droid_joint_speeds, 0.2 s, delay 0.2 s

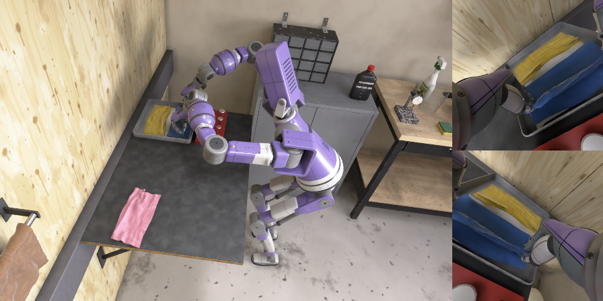R joints -14 131 47 103 91 -57 52, 572 -237 957, -13 1 -99, 99 -3 -13, 0, tips 15 38 125, 23 49 125, 4 48 126, -12 47 122. L joints 125 14 -78 86 64 -92 68, 580 -38 954, -14 1 -99, -99 3 14, 0, tips 14 -38 125, 22 -49 125, 4 -51 126, -12 -47 122. Torso joints 319. Base. Camera 358 1168 1980, -1 -73 -69, -99 -8 9

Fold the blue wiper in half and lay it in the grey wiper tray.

[-0.06, 0.00, -0.04, 0.03, -0.04, 0.04, 0.05, 1.00, 0.000, 0.000, 0.000, 0.000, 0.000, 0.000, 0.000, 0.000, 0.000, 0.000, 0.000, 0.000, -0.07, 0.02, -0.02, 0.07, -0.02, 0.01, 0.05, 1.00, 0.000, 0.000, 0.000, 0.000, 0.000, 0.000, 0.000, 0.000, 0.000, 0.000, 0.000, 0.000, 0.000, 0.000, 0.000, 0.00]
